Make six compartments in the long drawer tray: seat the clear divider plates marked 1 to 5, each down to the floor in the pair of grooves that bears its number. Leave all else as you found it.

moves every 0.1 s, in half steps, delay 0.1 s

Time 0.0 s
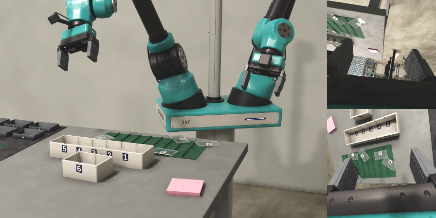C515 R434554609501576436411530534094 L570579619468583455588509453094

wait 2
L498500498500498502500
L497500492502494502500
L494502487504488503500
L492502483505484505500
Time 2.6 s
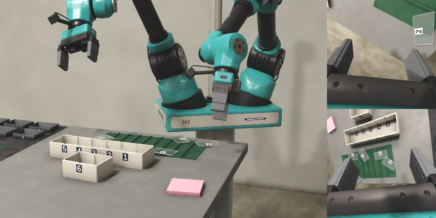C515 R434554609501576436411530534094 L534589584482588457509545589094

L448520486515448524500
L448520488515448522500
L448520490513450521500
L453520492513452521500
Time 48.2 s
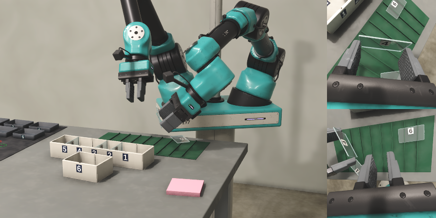C515 R479581604498584446404514525022 L497595590425566503495489599069

R573494467476496505500 L514500502457536507500
R571496467478496505500 L510502503470526506500
R561496473480496504500 L506502501484514502500
R540496483486498504500 L502500500494504501500
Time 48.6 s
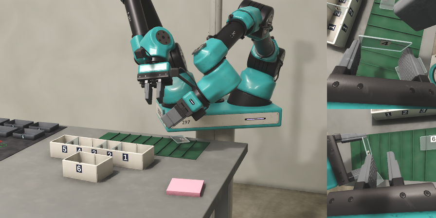C515 R493580598497575434403513520022 L500595590422563504521521595069

R521498491
R507500495498498500500 L500500500498500500500
R502500498
R500500500500500500500
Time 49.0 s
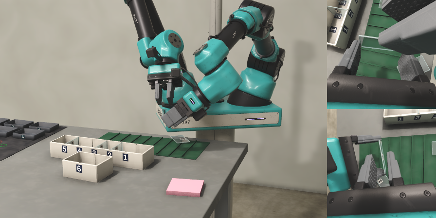C515 R499580595496571430402513518022 L500595590422562503523524594069

hold
hold
R500506498
R499512494498500498500
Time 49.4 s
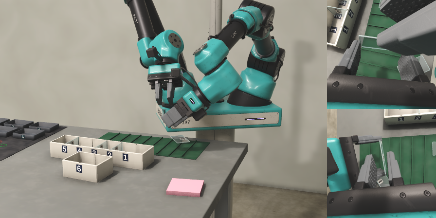C515 R499580595496571430402513518022 L500595590422563503523524594069

R499516488498498498500
R500520484
R500520486
R501516488
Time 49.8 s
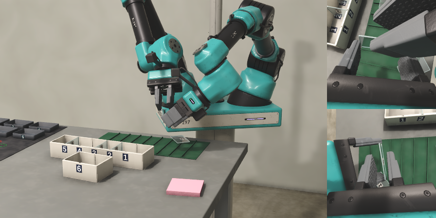C515 R499584593497570429402514517022 L500595590422563503523524594069

R501508492
hold
R500500500
R500500500498500500478
hold
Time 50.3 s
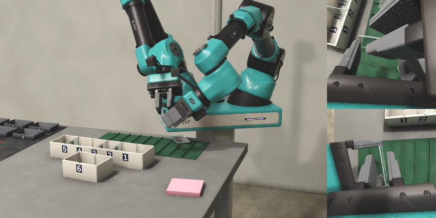C515 R499586591497570429402514517022 L500595590422563503523524594069

hold
hold
R500500500
hold
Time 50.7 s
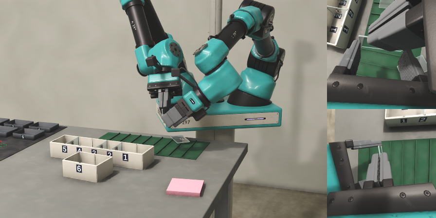C515 R499586591497570428402514517001 L500595590422563503523524594069

hold
hold
L500500500500500500510
hold
hold
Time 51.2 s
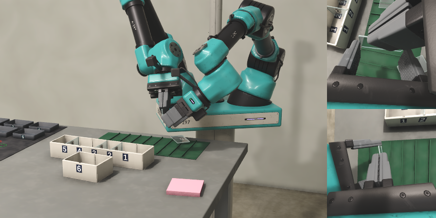C515 R498586591497570428402513517001 L500595590422563503523524594074

hold
R494502499502500500500 L502500500500500500505
R477502491504502500500 L510502499502498500500
R455504481506504501500 L518504500503496496500
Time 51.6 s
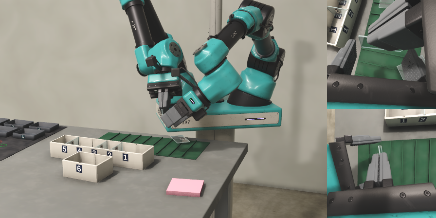C515 R498586591497570429402513517001 L500595590422563503523524594084

R432508472510506503500 L525508507505490487500
R413510464514510502500 L524512515508482479500
R401508459516512502500 L521514526511472471500
R401508459517510504500 L518518534514468464500
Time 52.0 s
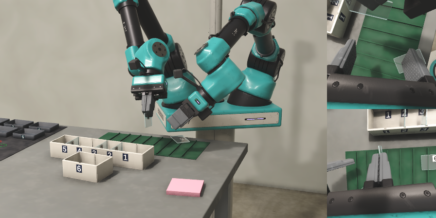C515 R484587585493575434403511523001 L505597592428569500518519597084

R407508463515510504500 L515518539516466462500
R413508464515510504500 L513518539516464462500
R413508466515510504500 L511516541515464460500
R418508468513510505500 L511518541517464460500
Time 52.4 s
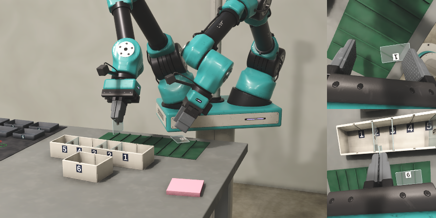C515 R463589577487582444405506531001 L509601599450586492496506600084

R428508470513508505500 L510514535514468464500
R443504477510506503500 L509510527511476471500
R462502484506504501500 L506506519506484481500
R479500492 L503504510503492492500
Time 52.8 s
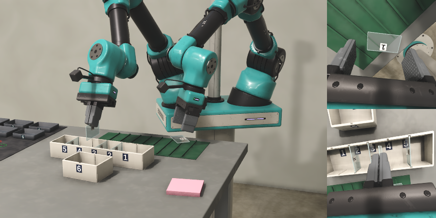C515 R447590570483586452407502537001 L511604607477597493473500596084

R491500495502502502500 L500502504502496496500
R498500498
hold
hold
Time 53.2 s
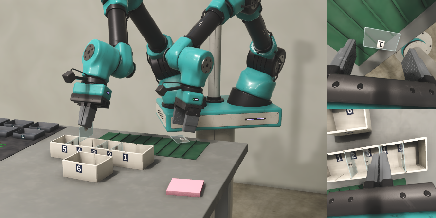C515 R445591570482587454407501538001 L512605608481598493470500595084

R500502500
R500506500498500500500
R498508502
R498508502498500500500
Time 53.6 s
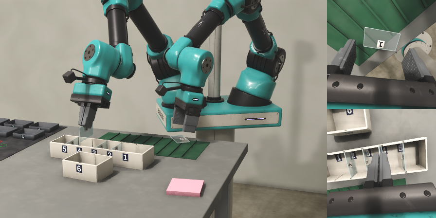C515 R445591570482587453407501538001 L512605608480598493470500595084

R500510500498500500500
R500510500
R500510500
R500512500
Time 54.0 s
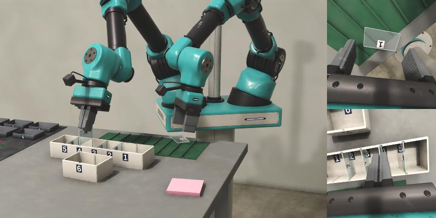C515 R445593570481586452407501537001 L512605608480598493470500595084

R500512500
R500512500
R500512500
R500512500
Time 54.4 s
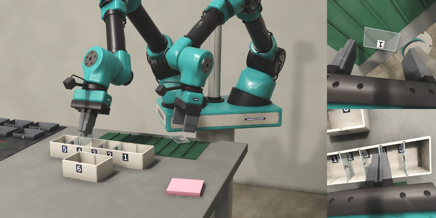C515 R445596570482586452407501538001 L512605608480598493470500595084

R500512500
R500512500
R500510500
R500510500
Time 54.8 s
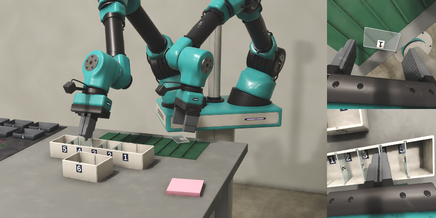C515 R445598570482586452407501537001 L512605608480598493470500595084

R500512500
R500512500
R500510500
R500510500
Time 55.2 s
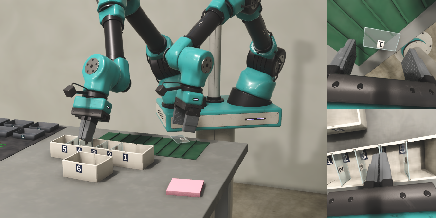C515 R445601570482586452407501538001 L512605608480598493470500595084

R500512500
R500514500
R500512500
hold
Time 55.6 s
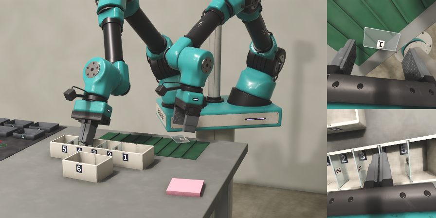C515 R445603570482586452407501537001 L512605608480598493470500595084

hold
R500500500
hold
hold
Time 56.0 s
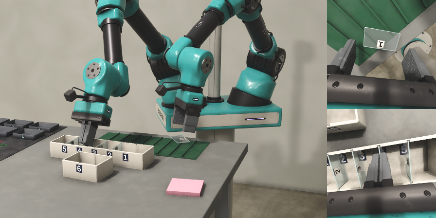C515 R445603570482586452407501537001 L512605608480598493470500595084

hold
R500500500500500500512
hold
hold
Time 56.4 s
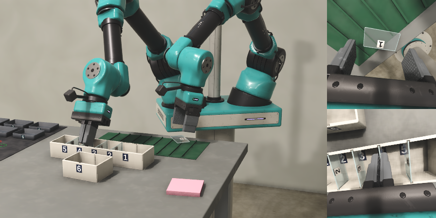C515 R445603570482586452407501537007 L512605608480598493470500595084

hold
R500498500500500500509
R500490500 L494508497498500502500
R500480500 L487516495497502504500
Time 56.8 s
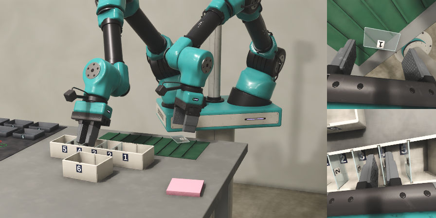C515 R445603570482586452407501537021 L512605608480598493470500595084

R500472500 L481524494497502506500
R500468500 L481526492495500507500
R500472498 L483528494495500507500
R502480500 L487522495
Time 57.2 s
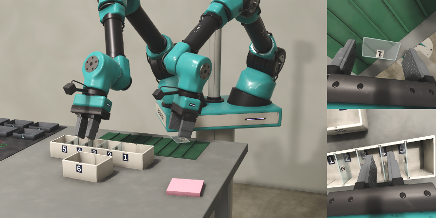C515 R445598570482586452407501537022 L508609607476597491471502596084

R500490500 L492516497
L496510498
hold
hold
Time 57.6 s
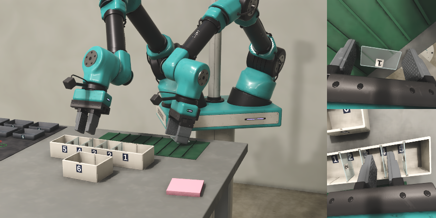C515 R445595570482586452407501537022 L506613606475596490471502596084

L500500500500500500480
hold
hold
hold
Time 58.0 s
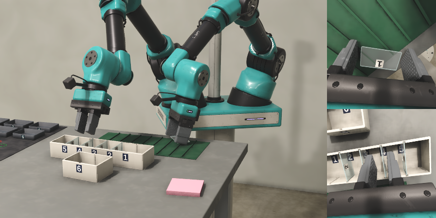C515 R445595570482586452407501537022 L506613606475596490471502596074

hold
hold
L500500500500500500494
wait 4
L500490500
L500480500502498502500
L500472498508490503500
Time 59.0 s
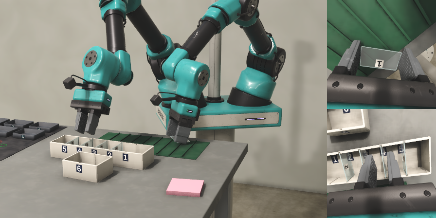C515 R445595570482586452407501537022 L506612606475596490471502596069

L502470496517480504500
L501466494527468507500
L501466490539454509500
R502500500 L501468488550442510500
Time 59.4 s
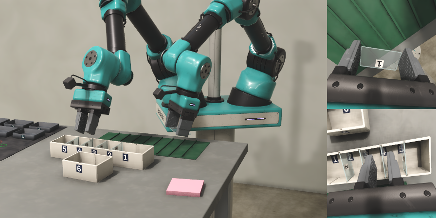C515 R445595570482586452407501537022 L506605605472596500453486587069

R504498502 L502470486556436513500
R515494506496500500500 L500470484558432515500
R528488513492500499500 L500470484558432515500
R543482523490500497500 L498468484558432513500
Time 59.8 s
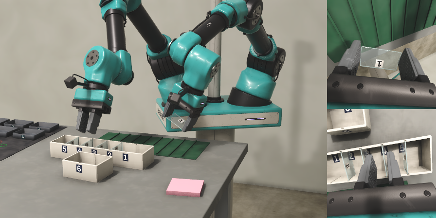C515 R446595570481585451407501537022 L506599603460590519425456550069

R560474529488498497500 L500468480558432515500
R573470536483498496500 L500470480558434515500
R577468539481498494500 L502470480554438514500
R584466542481498494500 L500468480554436514500
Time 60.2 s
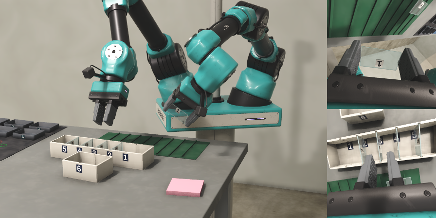C515 R459589576483581443407506537022 L506592599439574530421440486069

R594462545479498494500 L499468478554434514500
R598460547479498492500 L502472480548442512500
R602458548479496492500 L502476482541452509500
R600460548477496495500 L501486488529466507500
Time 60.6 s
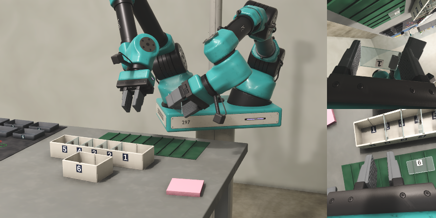C515 R478582586487572432407515534022 L506585594421557523446451432069

R598460549477498495500 L501492492517478504500
R586464542481498494500 L502496496508490503500
R571470534485498494500
R547480523490498497500
